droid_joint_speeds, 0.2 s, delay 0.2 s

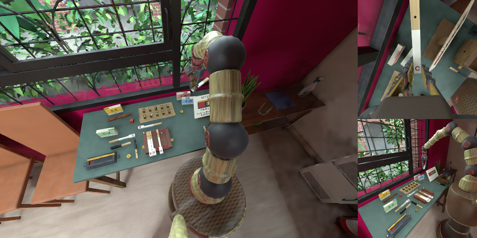R joints 27 21 24 77 0 57 47, 611 -291 229, 1 -1 -100, -96 -28 -1, 21. Torso joints 247. Base. Camera 39 154 906, 47 -26 -84, -48 -88 0

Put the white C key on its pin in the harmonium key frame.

[-0.36, -0.40, 0.17, 0.48, -0.01, -0.25, -0.84, 0.91, 0.000, 0.000, 0.000, 0.00]
